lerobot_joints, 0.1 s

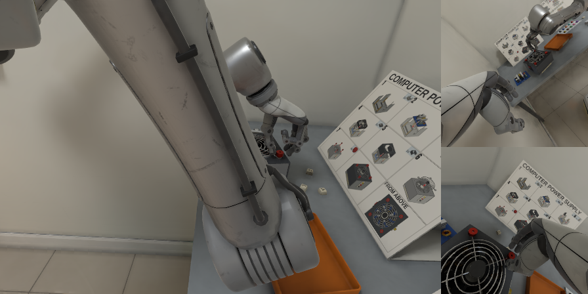R joints 15 22 -42 111 -14 -104 84, 542 -214 113, 4 -3 -100, 74 -68 5, 22, tips 15 31 134, 26 70 135, 7 70 135, -11 43 71. L joints 15 40 -4 133 65 -94 -9, 502 257 270, 0 0 -100, -56 83 0, 49, tips 13 -18 134, 25 -84 135, 6 -84 135, -11 -84 131. Torso joints 849. Base. Camera -1 -447 438, 69 52 -50, 63 -77 7
{"right_j1.pos": 14.9, "right_j2.pos": 21.8, "right_j3.pos": -41.9, "right_j4.pos": 110.8, "right_j5.pos": -14.2, "right_j6.pos": -104.2, "right_j7.pos": 83.8, "right_grip.pos": 21, "right_thumb_x.pos": 15.4, "right_thumb_y.pos": 31.4, "right_thumb_z.pos": 134.2, "right_index_x.pos": 25.8, "right_index_y.pos": 69.9, "right_index_z.pos": 134.9, "right_middle_x.pos": 6.9, "right_middle_y.pos": 69.9, "right_middle_z.pos": 135.2, "right_ring_x.pos": -10.7, "right_ring_y.pos": 43.4, "right_ring_z.pos": 71.1, "left_j1.pos": 14.6, "left_j2.pos": 39.6, "left_j3.pos": -4.2, "left_j4.pos": 133.2, "left_j5.pos": 65.0, "left_j6.pos": -93.9, "left_j7.pos": -9.3, "left_grip.pos": 47, "left_thumb_x.pos": 13.3, "left_thumb_y.pos": -18.5, "left_thumb_z.pos": 134.0, "left_index_x.pos": 24.8, "left_index_y.pos": -83.9, "left_index_z.pos": 135.5, "left_middle_x.pos": 6.4, "left_middle_y.pos": -83.8, "left_middle_z.pos": 135.2, "left_ring_x.pos": -11.3, "left_ring_y.pos": -84.4, "left_ring_z.pos": 131.3, "t1.pos": 849.2, "forward.pos": 0.0, "left.pos": 0.0, "turn_left.pos": 0.0}

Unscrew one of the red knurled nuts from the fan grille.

{"right_j1.pos": 14.5, "right_j2.pos": 22.4, "right_j3.pos": -42.1, "right_j4.pos": 111.0, "right_j5.pos": -14.0, "right_j6.pos": -103.2, "right_j7.pos": 83.4, "right_grip.pos": 13, "right_thumb_x.pos": 16.3, "right_thumb_y.pos": 35.9, "right_thumb_z.pos": 134.2, "right_index_x.pos": 25.8, "right_index_y.pos": 66.9, "right_index_z.pos": 134.9, "right_middle_x.pos": 7.0, "right_middle_y.pos": 65.3, "right_middle_z.pos": 135.2, "right_ring_x.pos": -10.7, "right_ring_y.pos": 43.3, "right_ring_z.pos": 70.7, "left_j1.pos": 14.6, "left_j2.pos": 39.6, "left_j3.pos": -4.2, "left_j4.pos": 133.2, "left_j5.pos": 65.0, "left_j6.pos": -93.9, "left_j7.pos": -9.3, "left_grip.pos": 48, "left_thumb_x.pos": 13.1, "left_thumb_y.pos": -18.2, "left_thumb_z.pos": 134.0, "left_index_x.pos": 24.7, "left_index_y.pos": -83.9, "left_index_z.pos": 135.2, "left_middle_x.pos": 6.8, "left_middle_y.pos": -83.8, "left_middle_z.pos": 135.3, "left_ring_x.pos": -11.3, "left_ring_y.pos": -83.9, "left_ring_z.pos": 131.3, "t1.pos": 849.2, "forward.pos": 0.1, "left.pos": 0.0, "turn_left.pos": 0.0}
